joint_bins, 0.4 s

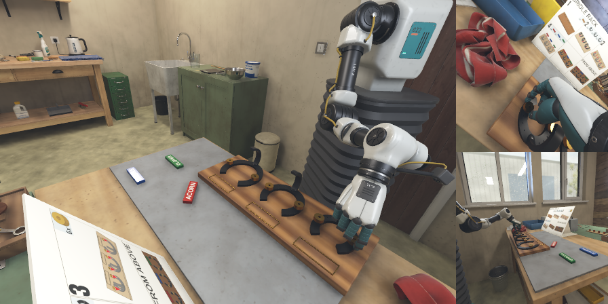R joints 21 12 81 -14 -74 43, 533 -384 53, 0 0 -100, 72 -70 0, 2, tips 3 35 125, 26 59 126, 7 44 71, -10 42 62, -21 41 56. Torso joints 442. Base. Camera 828 -712 447, -86 10 -50, 9 99 5

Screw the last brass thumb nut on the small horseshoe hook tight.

128 128 128 128 128 128 0 133 128 127 123 130 128 128 128 128 128 128 128 128 128 128 128 128 128 128
